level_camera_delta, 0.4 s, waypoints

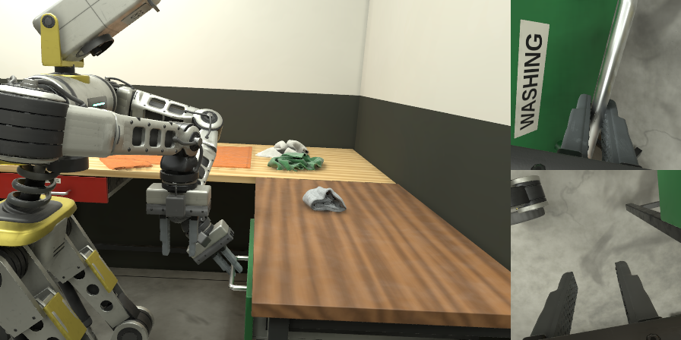R -129 327 731, 0 100 0, 100 0 -1, 39. L -30 484 964, 65 76 0, -76 65 1, 12. Base. Camera 1184, 1 22 97, 100 -5 0

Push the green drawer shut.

R501501501500500500500 L524499500500501498488 B501500500
